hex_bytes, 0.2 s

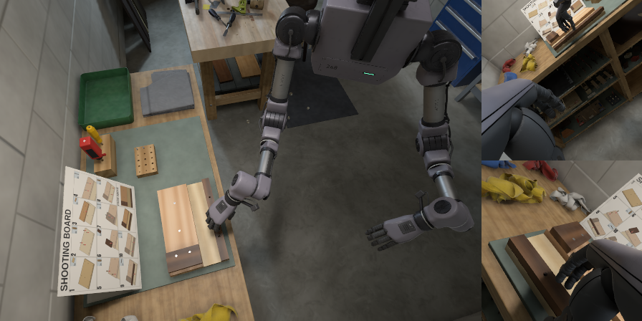R -44 1028 304, 0 100 0, -78 0 -63, 46, tips 15 16 124, 23 77 125, 5 78 126, -14 77 121, -34 77 109. L 532 947 250, 0 100 0, 97 0 24, 88, tips 15 5 124, 25 -98 126, 5 -98 125, -15 -99 122, -38 -94 107. Base. Camera 1109, 2 87 49, 100 -2 0

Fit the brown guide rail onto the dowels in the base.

60B7307FE80780590C86180080080080080080080080080080080080080080080080080080080080080014E800800800800800800800800800800800800800800800800800800
